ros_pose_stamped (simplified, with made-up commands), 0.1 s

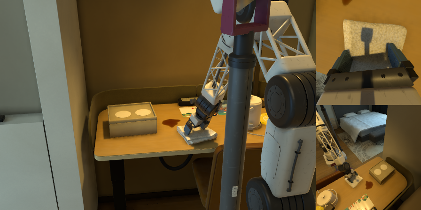R 720 99 38, 42 23 -88, 47 -88 0, 94. Camera -740 439 815, 91 -10 -40, -11 -99 -2
pose: {position: {x: 0.7205, y: 0.0988, z: 0.0378}, orientation: {x: -0.940, y: -0.235, z: -0.239, w: 0.061}}
gripper: {position: 0.0940}

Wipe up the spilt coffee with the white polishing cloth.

pose: {position: {x: 0.7205, y: 0.0988, z: 0.0308}, orientation: {x: -0.940, y: -0.235, z: -0.240, w: 0.061}}
